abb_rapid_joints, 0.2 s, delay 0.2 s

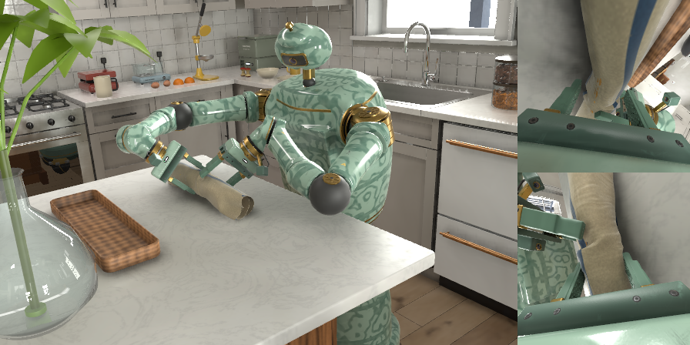R joints 105 19 -90 65 -81 123 -71, 497 -42 47, -66 43 -62, 69 0 -73, 59. L joints 87 30 -71 138 73 -105 30, 476 11 56, 65 -44 -62, 69 1 72, 70. Torso joints 209. Base. Camera 1074 1154 514, -52 -79 -33, -83 56 -5
T_ROB_R: MoveAbsJ [104.7,19.4,-89.7,65.4,-81.1,122.6,-70.9], vmax, fine, tool0;
T_ROB_R: g_MoveTo 59.2;
T_ROB_L: MoveAbsJ [87.4,30.4,-70.8,137.9,72.7,-104.5,30.4], vmax, fine, tool0;
T_ROB_L: g_MoveTo 70.5;
Set_torso [209.4];
Set_base [0.0,0.0,0.0];

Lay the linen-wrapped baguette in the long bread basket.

T_ROB_R: MoveAbsJ [104.0,15.5,-93.1,56.4,-79.9,133.0,-77.7], vmax, fine, tool0;
T_ROB_R: g_MoveTo 53.4;
T_ROB_L: MoveAbsJ [84.5,26.9,-72.8,135.7,63.8,-104.7,28.8], vmax, fine, tool0;
T_ROB_L: g_MoveTo 58.8;
Set_base [-0.1,-0.1,0.0];
